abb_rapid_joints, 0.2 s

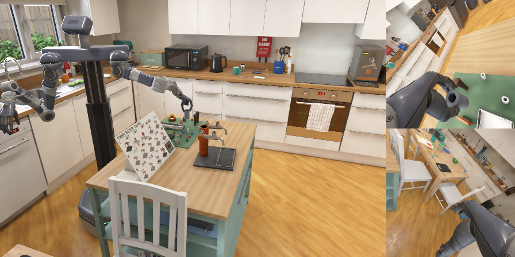R joints 95 24 -43 122 46 -105 -24, 330 -404 256, 0 0 -100, 100 0 0, 96, tips 15 -12 123, 21 106 124, 4 106 125, -13 107 122, -28 104 102. L joints 58 75 109 91 -38 -53 -68, -29 669 144, 0 0 -100, 24 -97 0, 34, tips 15 -21 124, 24 -70 125, 7 -70 125, -9 -40 59, -21 -40 53. Torso joints 688. Base. Camera 1889 331 877, -89 18 -42, 20 98 0
T_ROB_R: MoveAbsJ [94.6,24.2,-43.2,122.4,45.8,-105.2,-23.7], vmax, fine, tool0;
T_ROB_R: g_MoveTo 96.0;
T_ROB_R: Set_thumb [15.0,-12.0,123.1];
T_ROB_R: Set_index [21.1,105.6,124.2];
T_ROB_R: Set_middle [4.0,106.3,125.3];
T_ROB_R: Set_ring [-12.5,106.7,121.6];
T_ROB_R: Set_little [-28.1,104.3,102.2];
T_ROB_L: MoveAbsJ [57.9,74.8,108.5,91.4,-37.7,-52.8,-67.7], vmax, fine, tool0;
T_ROB_L: g_MoveTo 34.4;
T_ROB_L: Set_thumb [15.5,-20.7,124.3];
T_ROB_L: Set_index [23.7,-69.9,125.5];
T_ROB_L: Set_middle [6.6,-70.5,125.1];
T_ROB_L: Set_ring [-9.5,-39.8,58.9];
T_ROB_L: Set_little [-21.3,-40.4,53.3];
Set_torso [687.8];
Set_base [0.0,0.0,0.0];

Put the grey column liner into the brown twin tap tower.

T_ROB_L: MoveAbsJ [50.1,80.1,107.9,96.0,-43.8,-51.3,-62.7], vmax, fine, tool0;
T_ROB_L: g_MoveTo 19.1;
T_ROB_L: Set_thumb [16.5,-35.8,121.3];
T_ROB_L: Set_index [22.8,-63.0,123.4];
T_ROB_L: Set_middle [6.0,-64.3,123.2];
T_ROB_L: Set_ring [-9.5,-40.3,57.4];
T_ROB_L: Set_little [-21.3,-41.4,51.3];
Set_base [-0.1,0.0,0.0];
